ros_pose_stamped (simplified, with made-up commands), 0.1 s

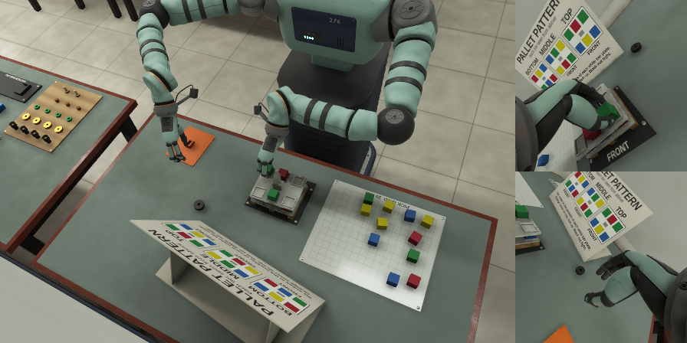R 560 -250 149, -5 14 -99, 94 33 0, 38, tips 12 13 105, 18 64 105, 3 64 105. L 483 -27 79, 1 -2 -100, -100 -3 -1, 20, tips 13 -24 104, 18 -56 105, 3 -57 105. Base. Camera 1024 313 1008, -46 -32 -83, -43 89 -11
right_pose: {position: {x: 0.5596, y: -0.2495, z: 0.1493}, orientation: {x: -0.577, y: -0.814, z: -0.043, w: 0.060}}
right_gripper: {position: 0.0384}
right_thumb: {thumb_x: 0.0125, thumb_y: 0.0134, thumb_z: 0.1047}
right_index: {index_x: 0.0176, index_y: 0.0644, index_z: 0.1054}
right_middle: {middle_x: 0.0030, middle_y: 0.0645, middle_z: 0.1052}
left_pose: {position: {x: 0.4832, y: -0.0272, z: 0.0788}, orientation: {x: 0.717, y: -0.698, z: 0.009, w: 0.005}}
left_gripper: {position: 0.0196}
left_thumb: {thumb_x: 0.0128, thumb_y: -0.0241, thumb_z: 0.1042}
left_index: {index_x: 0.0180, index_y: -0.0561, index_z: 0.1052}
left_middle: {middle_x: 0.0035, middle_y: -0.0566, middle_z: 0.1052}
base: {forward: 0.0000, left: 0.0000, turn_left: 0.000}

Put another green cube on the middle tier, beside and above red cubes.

right_pose: {position: {x: 0.5599, y: -0.2496, z: 0.1490}, orientation: {x: -0.577, y: -0.813, z: -0.043, w: 0.060}}
right_gripper: {position: 0.0386}
right_thumb: {thumb_x: 0.0126, thumb_y: 0.0135, thumb_z: 0.1047}
right_index: {index_x: 0.0176, index_y: 0.0645, index_z: 0.1054}
left_pose: {position: {x: 0.4829, y: -0.0270, z: 0.0763}, orientation: {x: 0.717, y: -0.697, z: 0.008, w: 0.005}}
left_gripper: {position: 0.0044}
left_thumb: {thumb_x: 0.0149, thumb_y: -0.0441, thumb_z: 0.0973}
left_index: {index_x: 0.0170, index_y: -0.0436, index_z: 0.1013}
left_middle: {middle_x: 0.0040, middle_y: -0.0498, middle_z: 0.1031}
base: {forward: 0.0000, left: 0.0001, turn_left: 0.000}
